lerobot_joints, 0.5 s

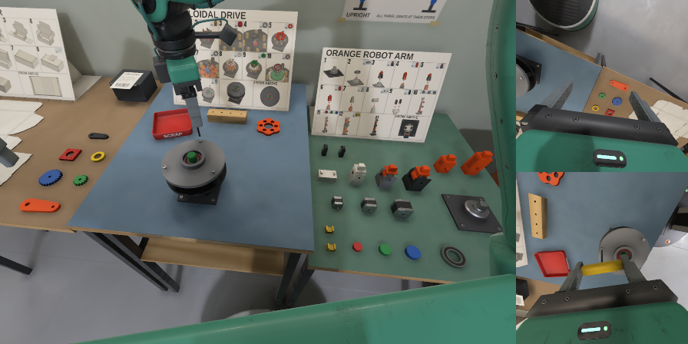R joints 135 -2 -129 85 -37 66 137, 561 73 200, 2 0 -100, -98 -21 -2, 71. L joints 108 77 -79 120 109 -112 47, 421 400 236, 0 0 -100, 0 100 0, 110. Torso joints 505. Base. Camera 130 -8 491, 63 -9 -77, -14 -99 0
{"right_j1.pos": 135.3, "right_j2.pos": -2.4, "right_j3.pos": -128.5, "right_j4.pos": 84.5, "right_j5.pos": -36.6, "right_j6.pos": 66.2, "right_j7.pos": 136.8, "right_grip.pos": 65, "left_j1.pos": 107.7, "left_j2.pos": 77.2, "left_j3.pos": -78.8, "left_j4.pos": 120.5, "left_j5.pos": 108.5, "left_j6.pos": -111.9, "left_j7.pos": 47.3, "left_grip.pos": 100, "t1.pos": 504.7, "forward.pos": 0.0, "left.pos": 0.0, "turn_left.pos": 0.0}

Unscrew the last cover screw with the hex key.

{"right_j1.pos": 134.6, "right_j2.pos": -2.8, "right_j3.pos": -129.1, "right_j4.pos": 85.1, "right_j5.pos": -37.0, "right_j6.pos": 64.9, "right_j7.pos": 137.6, "right_grip.pos": 56, "left_j1.pos": 107.7, "left_j2.pos": 77.2, "left_j3.pos": -78.8, "left_j4.pos": 120.5, "left_j5.pos": 108.5, "left_j6.pos": -111.9, "left_j7.pos": 47.3, "left_grip.pos": 100, "t1.pos": 504.7, "forward.pos": 0.0, "left.pos": 0.0, "turn_left.pos": 0.0}
